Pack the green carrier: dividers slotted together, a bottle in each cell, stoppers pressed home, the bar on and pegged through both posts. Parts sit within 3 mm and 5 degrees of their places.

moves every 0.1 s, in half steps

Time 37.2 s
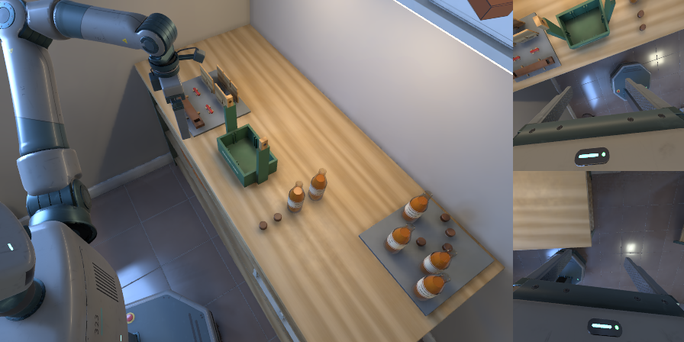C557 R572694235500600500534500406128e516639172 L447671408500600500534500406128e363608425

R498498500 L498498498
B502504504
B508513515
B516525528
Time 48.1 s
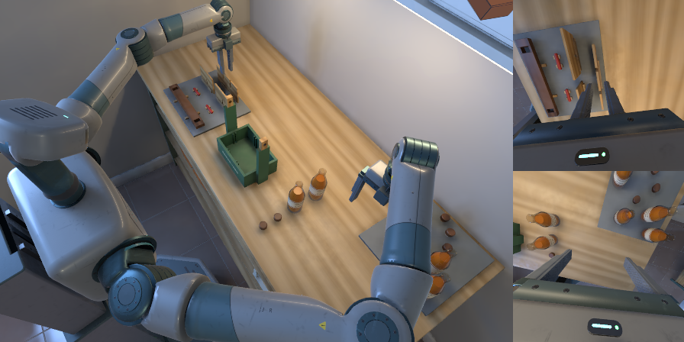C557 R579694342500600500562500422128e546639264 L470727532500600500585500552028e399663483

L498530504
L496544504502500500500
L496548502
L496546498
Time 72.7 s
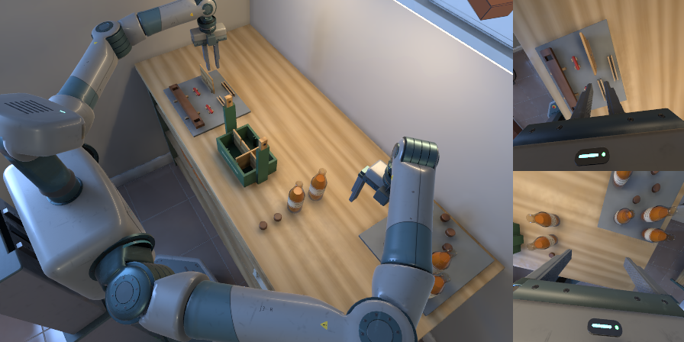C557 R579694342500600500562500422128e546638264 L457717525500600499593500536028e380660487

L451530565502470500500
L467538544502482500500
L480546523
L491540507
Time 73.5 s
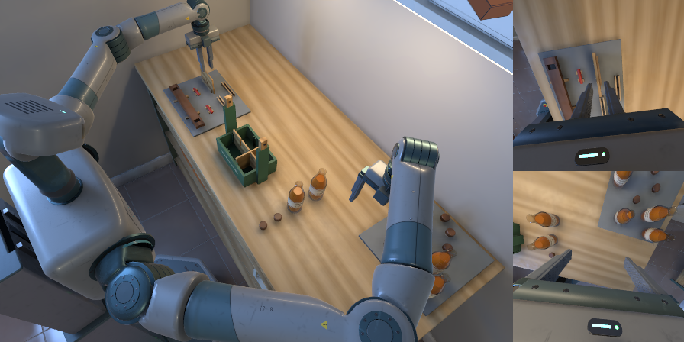C557 R579694342500600500562500422128e546638264 L448727536500600500586500552028e378664487

hold
hold
L500496496
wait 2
L500498496
hold
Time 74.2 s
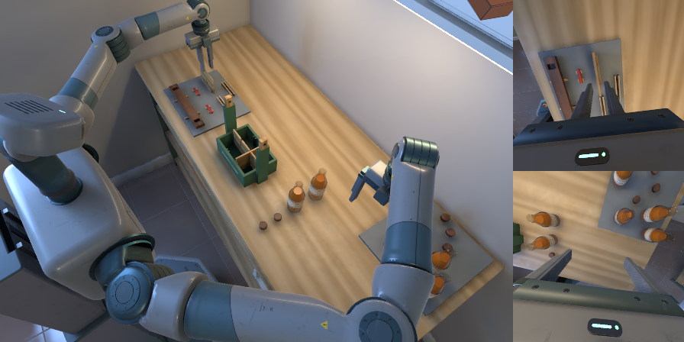C557 R579694342500600500562500422128e546638264 L449727536500600500586500552028e378664487

hold
hold
L498514498
L498530498
R498498498 L498542498
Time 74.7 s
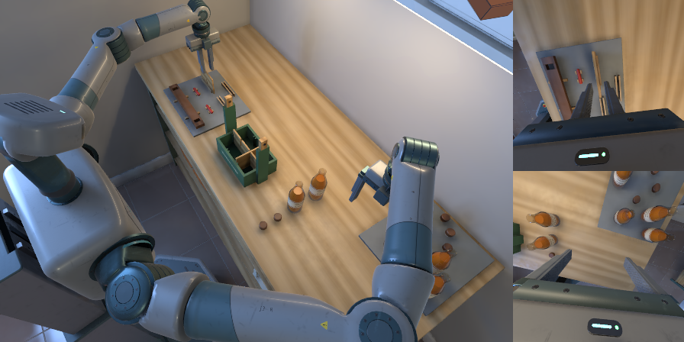C557 R579694342500600500562500422128e546638264 L449729536500600500586500552028e378665487

L498546498500498500500
L498546498
L498540498
L498526498
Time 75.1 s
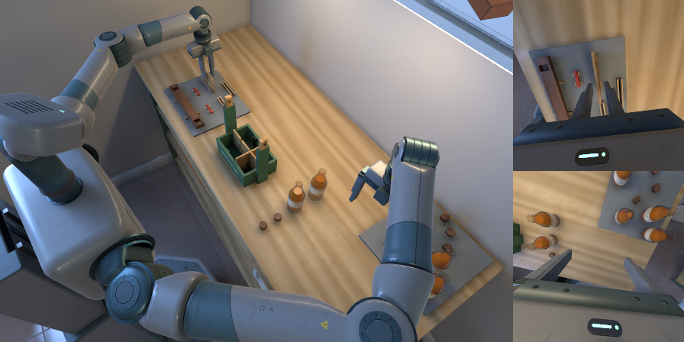C557 R579694342500600500562500422128e546638264 L449738536500600500585500552028e378669487

hold
hold
hold
L498496498500500500472
hold
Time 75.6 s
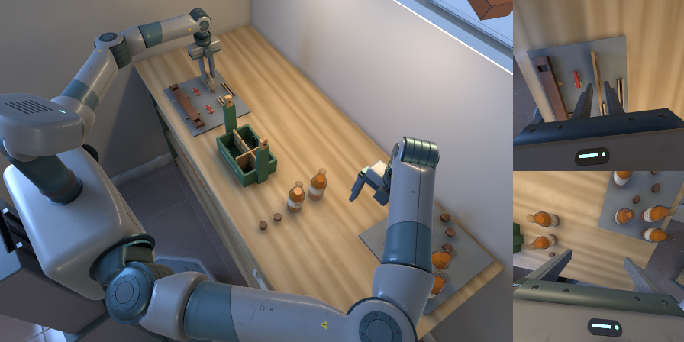C557 R579694342500600500562500422128e546638264 L449739536500600500585500552026e378670487

hold
hold
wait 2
L498474498
L498452498500502500500
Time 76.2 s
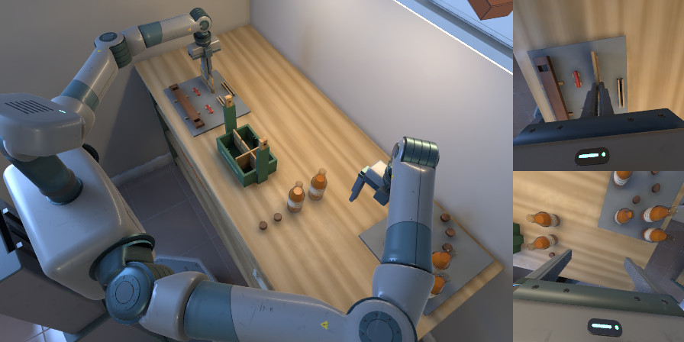C557 R579694342500600500562500422128e546638264 L449738536500600500585500552005e378669487

L502434494500506500500
L507434486500514500500
L520436469500524500500
L536442451500536500500
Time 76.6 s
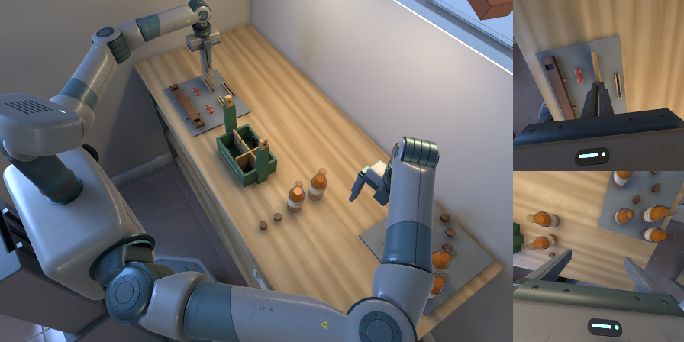C557 R579694342500600500562500422128e546638264 L450728534500600500589500546005e378665487

L553448432500542500500
L564454417500546500500
L573458403500548500500
L578462398500548500500
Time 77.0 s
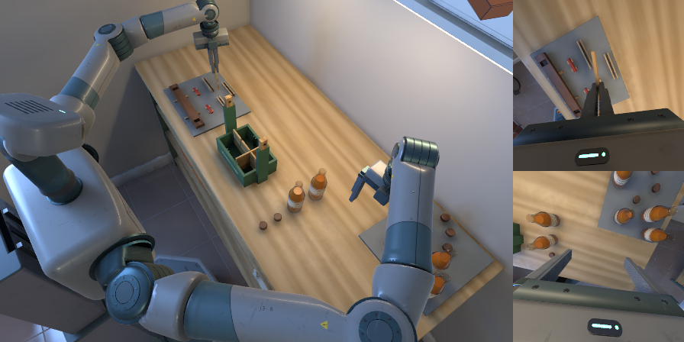C557 R579694342500600500562500422128e546638264 L460720522500600501598500521005e382661487

L580466394498546500500
L580470392498546500500
L581472390498544500500
L579472388500544500500
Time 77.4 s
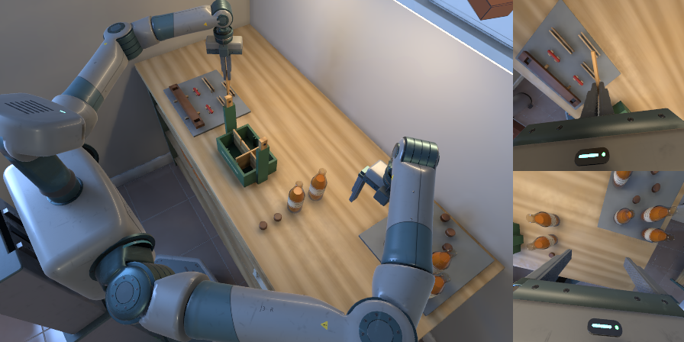C557 R579694342500600500562500422128e546638264 L475715504500600500600500494005e392660485

L575472385500546500500
L571474385500546500500e574480477
L565476383500546500500e568484477
L555476382498546500500
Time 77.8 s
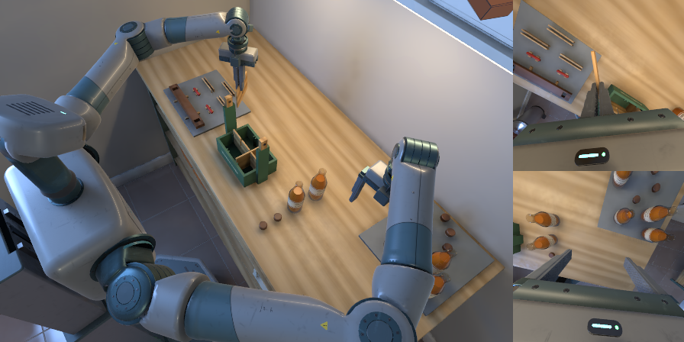C557 R579694342500600500562500422128e546638264 L488710484500600501595500467005e403657482

L539476381498548500500
L521480381498548500500
L499480384500548500500
L482482386498548500500
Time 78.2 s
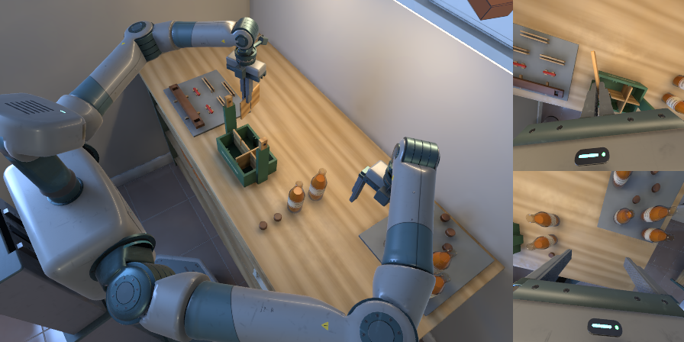C557 R579694342500600500562500422128e546638264 L493707466500600501584500445005e410655479

L466490393498546500500
L457496401498546500500
L456506414498544500500
L461514431498538502500
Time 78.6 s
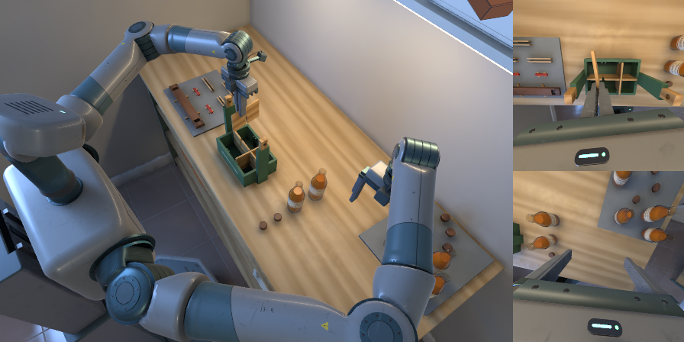C557 R579694342500600500562500422128e546638264 L487706446501600501562500422005e410655479

L470528450498526502500
L478540466498514502500
L485546483
L492544493500502500500
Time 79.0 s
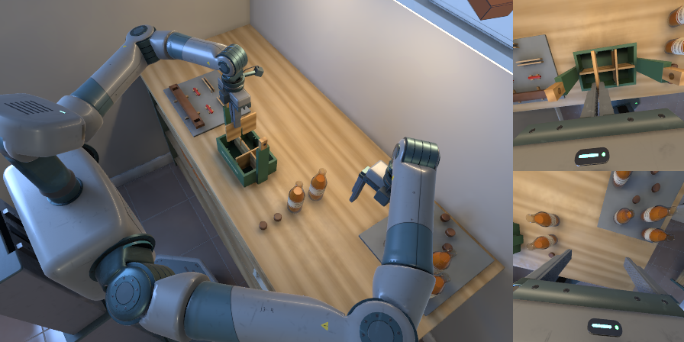C557 R579694342500600500562500422128e546638264 L484712439500600500553500415005e410659479

L496528498
hold
hold
hold
hold
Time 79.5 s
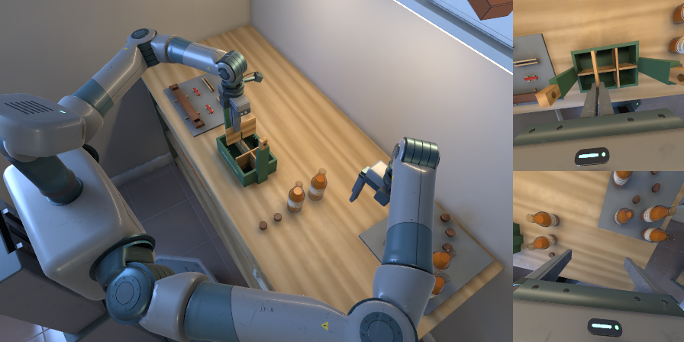C557 R579694342500600500562500422128e546638264 L484716439500600500553500415005e410661480

hold
L496500502
L496500504
hold
L496498502
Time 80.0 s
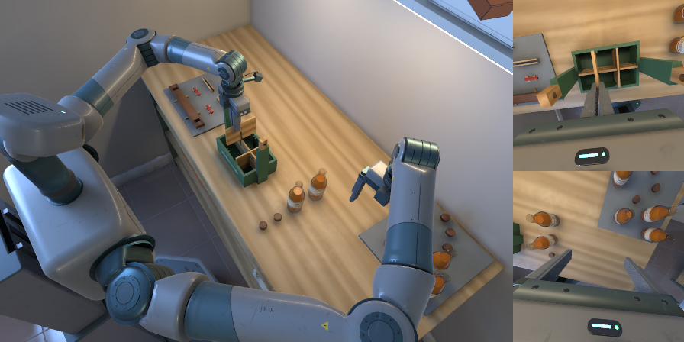C557 R579694342500600500562500422128e546638264 L483716440500600500553500415005e409662480

hold
hold
L498510500498500498500
L498524502e494510504
L496534502496500498500
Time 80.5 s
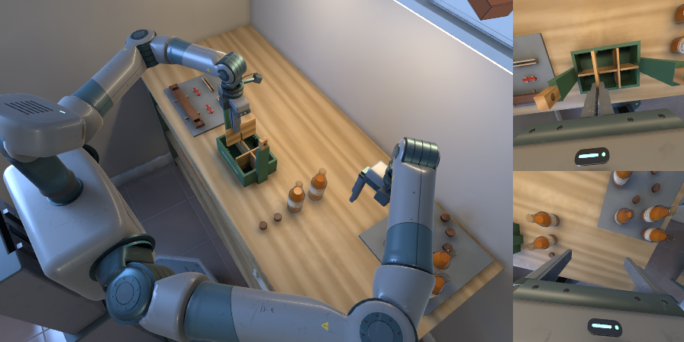C557 R579694342500600500562500422128e546638264 L483719440500600499553499415005e409662480

L496534502496500498500
L496530502494500498500
L496524502494500496500
hold
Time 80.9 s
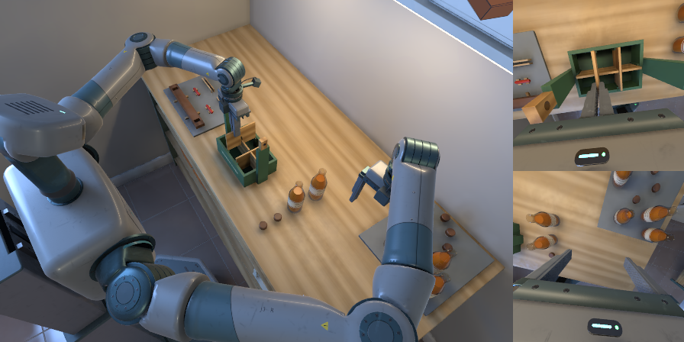C557 R579694342500600500562500422128e546638264 L483724440502600496553496415005e407666481

L496504502
L496502504
L496502504
L494502506
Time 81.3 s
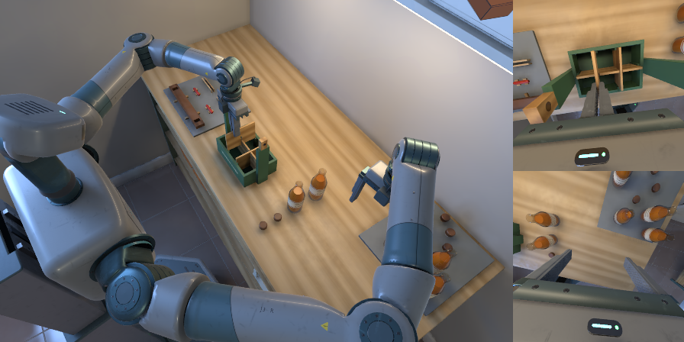C557 R579694342500600500562500422128e546638264 L483724440503600496552495415005e405666481

L494500506502500500500
L496502502506500502500
L498504500510500505500
L498504498510500507500
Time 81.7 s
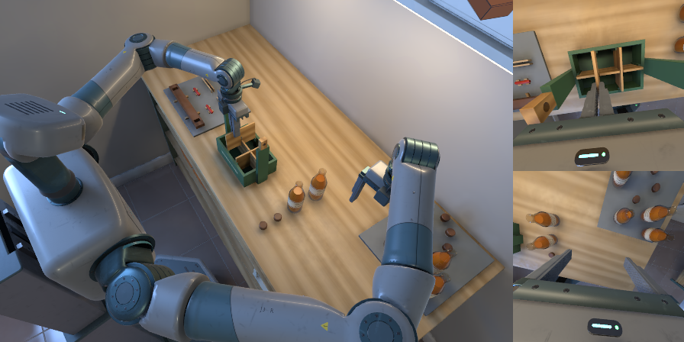C557 R579694342500600500562500422128e546638264 L483725440502600498552497415005e406666481

L498502500
L496500502504500502500
hold
hold
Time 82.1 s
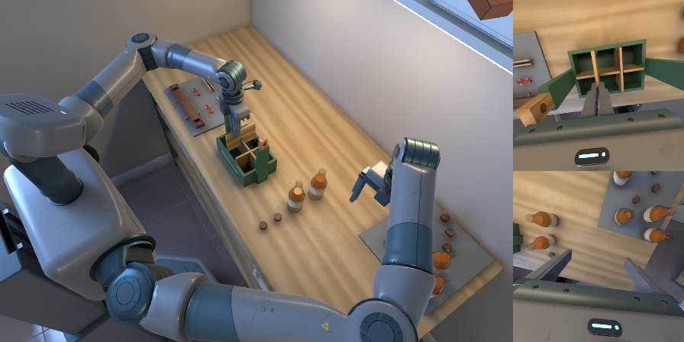C557 R579694342500600500562500422128e546638264 L483725440500600499552499415005e408666480

L496514502
L496530500
L498542500
L498546500
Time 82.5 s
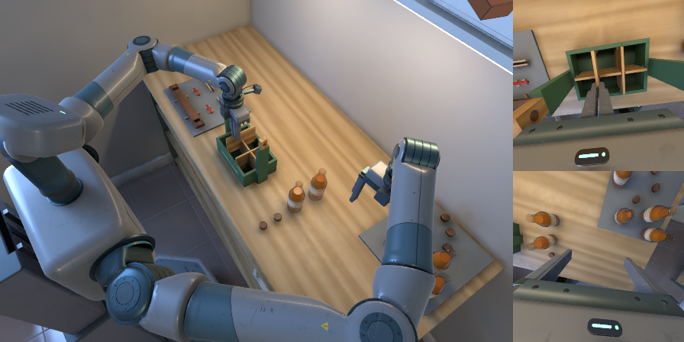C557 R579694342500600500562500422128e546638264 L483730440500600500552500415005e408668480

L498546500
L498544500
L496538498
L498530500
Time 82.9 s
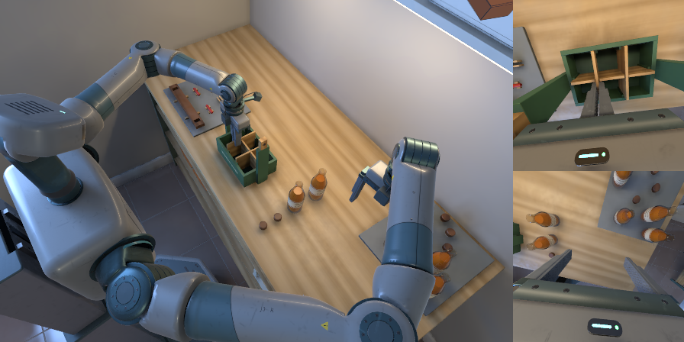C557 R579694342500600500562500422128e546638264 L483737440500600500552500415005e408672480

hold
L498508500
hold
hold
R513500489500504500460 L496500500500500500519
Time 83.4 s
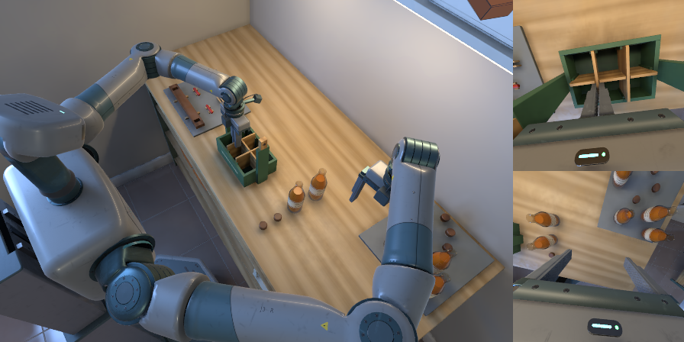C557 R579694342500600500562500422128e546638264 L483739440500600500552500415005e408674480

R528500478500510500460 L498496500
R538502469500522500460 L498476500
R543502465500532500460 L498450498
R547502463500542500464 L496436498500494500500
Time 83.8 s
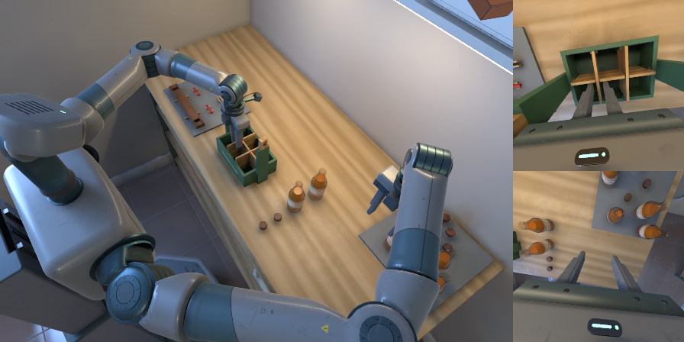C557 R585695338499600500554500416049e546639262 L483736440500600500552500415024e408672480

R549502462500546498500 L490432501500486500500
R551502460500548498500 L481434507500472500500
R551504460500548498500 L471436512500462500500
R551502462500548498500 L457442517500456500500
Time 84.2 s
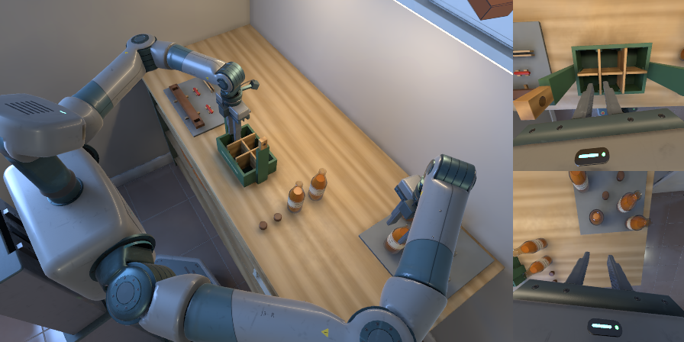C557 R594696331500600500528500404043e546640261 L481725441500600500563500423024e406666481

R549502462500548498500 L448448522500454500500
R549502462498546500500e501498512 L440454530500452500500
R549504462498546500500 L433460533500452500500
R549504464498548498500 L429464537498452500500
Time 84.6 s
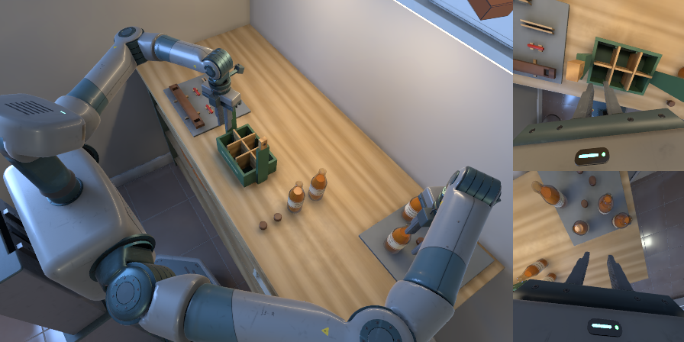C557 R603697324499600500501500400043e547640261 L472717445500600501582500443024e397662484

R547504463500548498500 L427468541498452500500
R545506463500548498500 L425470542500452502500e421478514
R545506463500548498500 L422472544500452502500e417480512
R545508465500548498500 L422472546500452502500
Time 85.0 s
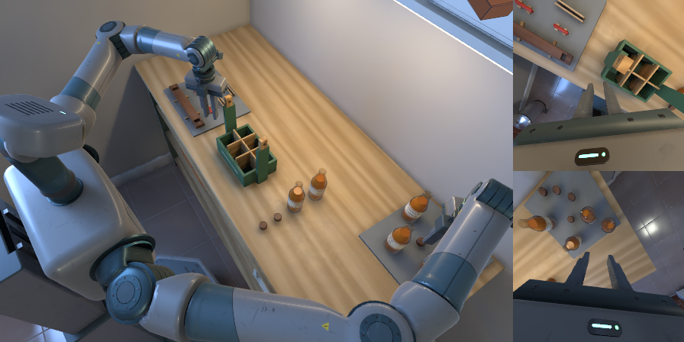C557 R612698318499600500472500404043e547641263 L460712452500600500595500469024e383659486

R545508465498546498500 L422474548500452500500
R543512467498546500500 L420474548500452500500
R540512469500548500500 L420476548500452500500
R536514471500548498500 L420476550500452502500
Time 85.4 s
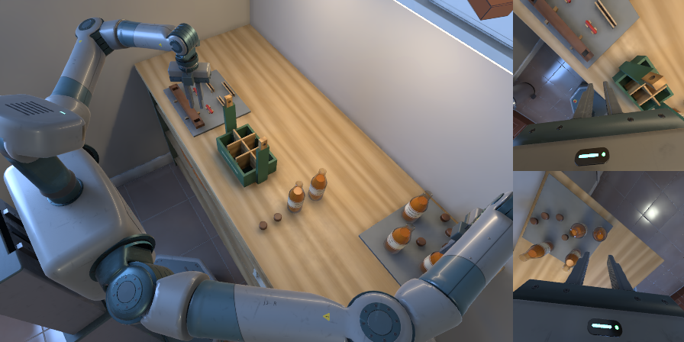C557 R619700313499600500449499414043e548642267 L448708459501600500600499494024e367657487

R534516472500548498500 L418476550500452502500
R530520474498546498500 L418476548500452500500
R526520478500546498500 L418476548500452500500
R519520485500542498500 L420478550500452500500
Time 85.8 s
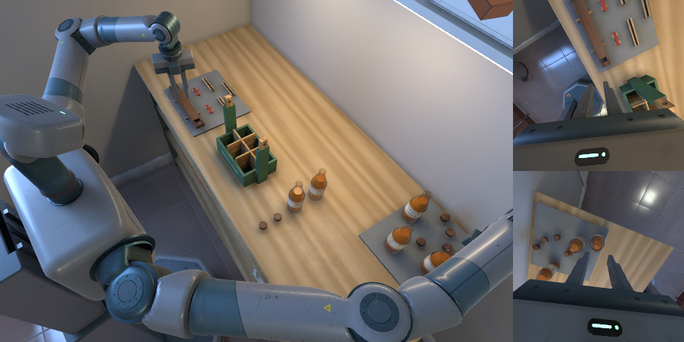C557 R626704308500600500425500434043e549644271 L433703469500600500597500526024e351657485

R513522489500534498500 L420478550500452502500e423496484
R507530492500522500500 L420478550500452502500e425492480
R502536494500512500500e503512510 L420478548500454502500
R498530496e502512506 L424478544500462500500
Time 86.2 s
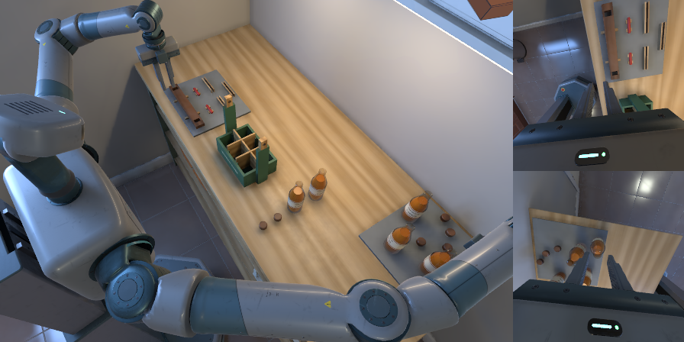C557 R628708307500600500416500446043e550647272 L421700477500600500587500549024e337656482

R498514498e502504506 L431478543500472500500
Re502506506 L435482539
L443484534
L462488521502498500500
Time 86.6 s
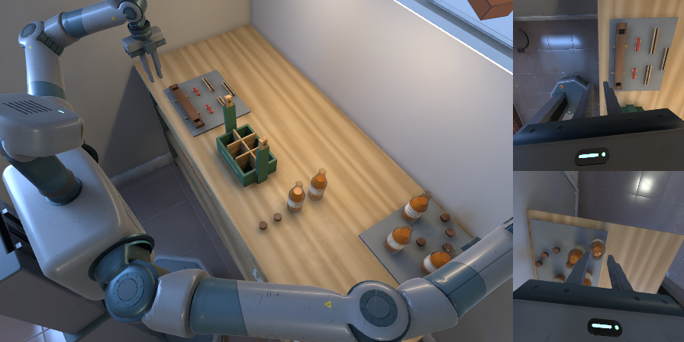C557 R628711307500600500415500447043e550647272 L408697485500600499578500562024e327656478

L481494511
hold
hold
hold
hold
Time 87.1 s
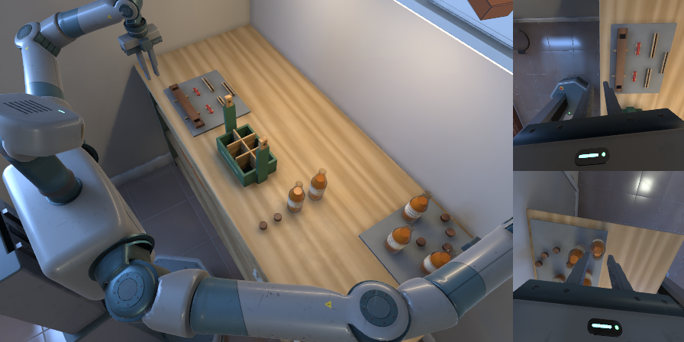C557 R628711307500600500415500447043e550647272 L406696486500600500578500563024e325656477

R496496498
R494494498 L498498496
hold
hold
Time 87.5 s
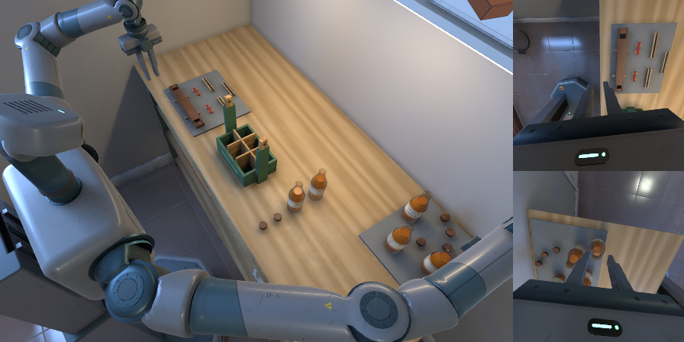C557 R627710307500600500415500447043e550647271 L406696486500600500578500563024e325656477

hold
R498516504
R497536508
R498550506
R498548502
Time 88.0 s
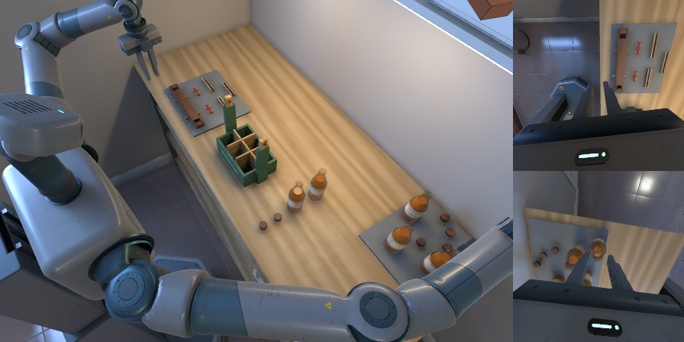C557 R627715308500600500415500447043e550649271 L406696486500600500578500563024e325656477

R498532500
hold
R496504500
hold
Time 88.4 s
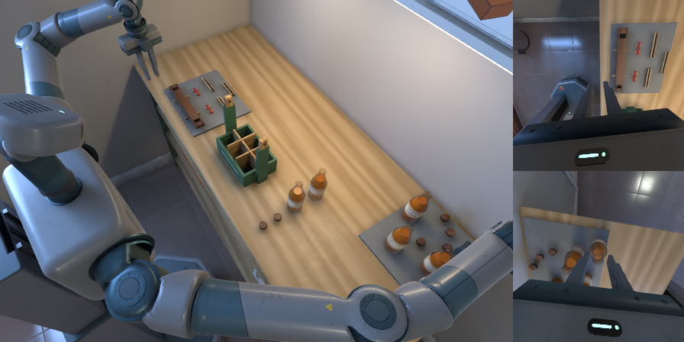C557 R627720308500600500415500447043e550651271 L406696486500600500578500563024e325656477

hold
R498498498500500500460
R498498498500500500460
R498498498500500500468
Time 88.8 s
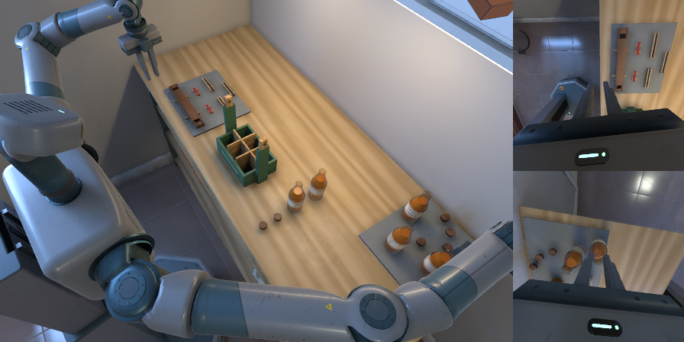C557 R627720308500600500415500447025e550651271 L406696486500600500578500563024e325656477

hold
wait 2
R496474500
R492450501
R473424516500500498500
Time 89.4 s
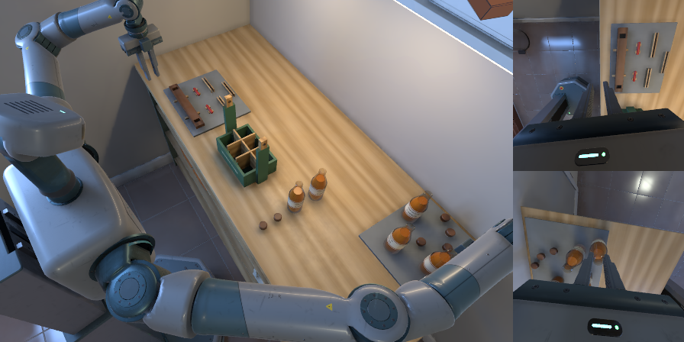C557 R627717308499600500415500447025e550650271 L406696486500600500578500563024e325656477

R449414532
R426416553
R409426567
R400436579
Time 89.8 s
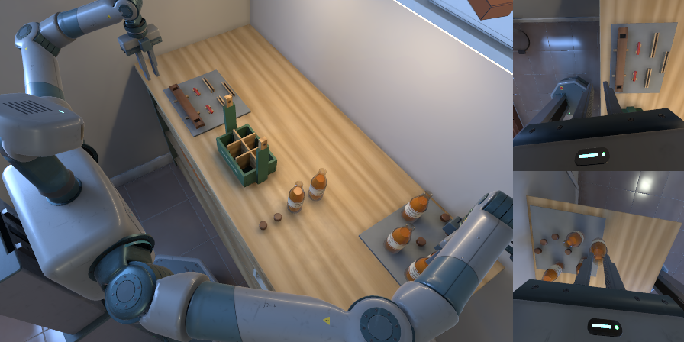C557 R615703317501600500415500447025e548643265 L406696486500600500578500563024e325656477

R395444584e494468498 L500500500
R397448591e495466512
R397450595e496468522
R398452599e499468536
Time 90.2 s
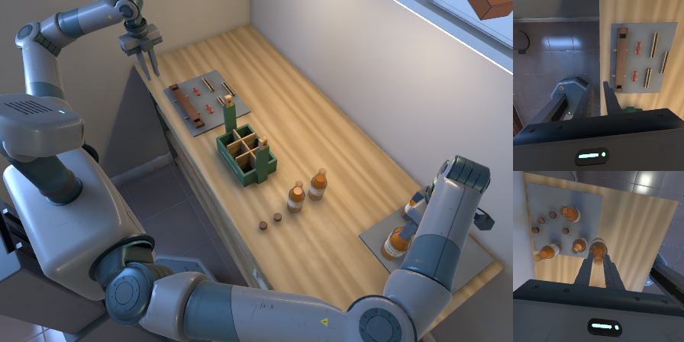C557 R598694333501600500415500447025e547638264 L406696486500600500578500563024e326656477

R402454599e501468546
R404454603e502468558
R406456603e501468566
R408456605e499466572
